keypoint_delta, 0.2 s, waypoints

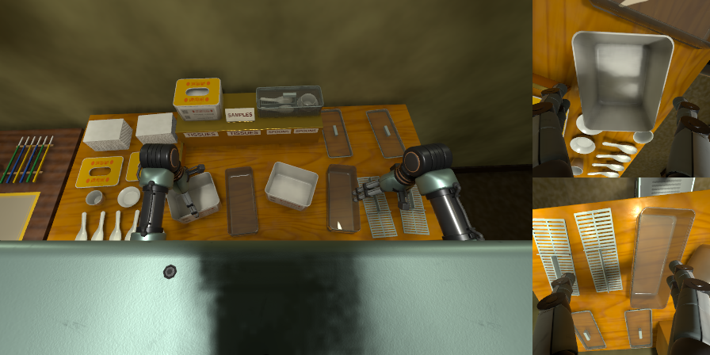R 359 688 252, 0 100 0, -100 0 0, 126, tips 0 -75 146, 12 74 147, -12 74 147. L -257 721 275, 0 100 0, 38 0 -93, 126, tips 0 81 142, 12 -80 143, -12 -80 143. Base. Head 0 65. Camera 834, 0 91 42, 100 0 0

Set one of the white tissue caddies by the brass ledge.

R500500500i500500500m500500500 L500516500t500497502i500502501m500502501 B500500500
